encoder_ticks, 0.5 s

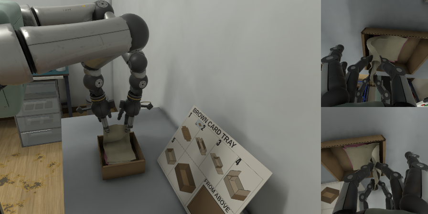R joints 99 -11 -116 106 -63 -10 122, 384 106 128, 20 5 -98, 11 99 7, 0, tips 0 -9 146, 23 77 145, 0 7 149, -23 87 141. L joints 102 12 -126 95 -63 18 -106, 470 96 122, -18 9 -98, -12 -99 -7, 0, tips 0 10 146, 23 -78 145, 0 -7 148, -23 -77 145. Torso joints 794. Base. Camera 225 -733 670, 39 80 -45, 91 -40 8
3180,1923,730,3253,1329,1934,3437,0,0,-9,146,23,77,145,0,7,149,-23,87,141,3204,2188,616,3131,1333,2249,840,0,0,10,146,23,-78,145,0,-7,148,-23,-77,145,794,0,0,2048

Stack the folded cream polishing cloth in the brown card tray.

3155,2016,695,3341,1394,1832,3414,0,0,3,140,23,78,145,0,-14,139,-23,87,141,3177,2086,610,3058,1297,2258,875,0,0,-3,141,23,-78,145,0,14,138,-23,-78,145,794,0,0,2048
